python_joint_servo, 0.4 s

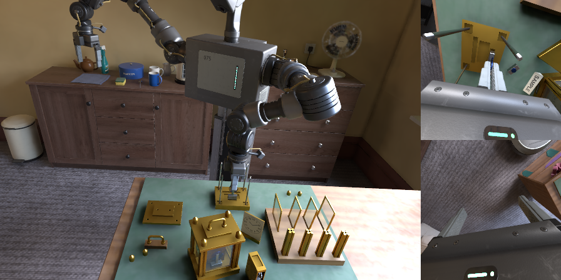R joints 4 131 -3 112 -74 38 115, 334 -554 407, 0 0 -100, 0 100 0, 110. L joints 101 31 -124 127 -62 -9 121, 403 232 105, 0 0 -100, 87 50 0, 5. Torso joints 751. Base. Camera 1179 514 765, -77 -39 -50, -49 87 7
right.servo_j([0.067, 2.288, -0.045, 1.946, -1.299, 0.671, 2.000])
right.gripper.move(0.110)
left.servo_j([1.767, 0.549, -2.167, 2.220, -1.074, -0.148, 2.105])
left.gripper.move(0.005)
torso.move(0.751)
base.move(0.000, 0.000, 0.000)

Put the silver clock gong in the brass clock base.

left.servo_j([1.763, 0.551, -2.169, 2.219, -1.073, -0.153, 2.103])
left.gripper.move(0.000)
